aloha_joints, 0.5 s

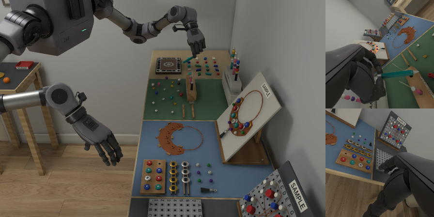R joints -17 70 133 39 -62 46, 430 -399 149, 0 0 -100, 100 0 0, 96, tips 15 -12 123, 26 105 124, 5 106 125, -16 106 122, -40 102 103. L joints 18 43 115 77 -79 -42, 522 318 191, 29 -10 -95, -41 89 -22, 0, tips 15 -34 108, 22 -56 110, 5 -43 66, -12 -41 59, -27 -39 53. Torso joints 560. Base. Camera 879 -974 777, -32 77 -55, 93 38 -1
[0.306, 0.751, 2.001, 1.337, -1.380, -0.740, 0.00, 0.015, -0.034, 0.108, 0.022, -0.056, 0.110, 0.005, -0.043, 0.066, -0.012, -0.041, 0.059, -0.027, -0.039, 0.053, -0.300, 1.225, 2.314, 0.672, -1.088, 0.801, 1.00, 0.015, -0.012, 0.123, 0.026, 0.105, 0.124, 0.005, 0.106, 0.125, -0.016, 0.106, 0.122, -0.040, 0.102, 0.103, 0.560, 0.000, 0.000, 0.000]

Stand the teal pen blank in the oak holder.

[-0.189, 1.305, 2.074, 1.971, -0.454, -1.551, 0.00, 0.017, -0.037, 0.107, 0.022, -0.053, 0.108, 0.005, -0.043, 0.067, -0.011, -0.041, 0.059, -0.027, -0.039, 0.053, -0.297, 1.220, 2.314, 0.670, -1.093, 0.797, 1.00, 0.015, -0.012, 0.123, 0.026, 0.105, 0.124, 0.005, 0.106, 0.125, -0.016, 0.106, 0.122, -0.040, 0.102, 0.103, 0.560, 0.000, 0.000, 0.000]
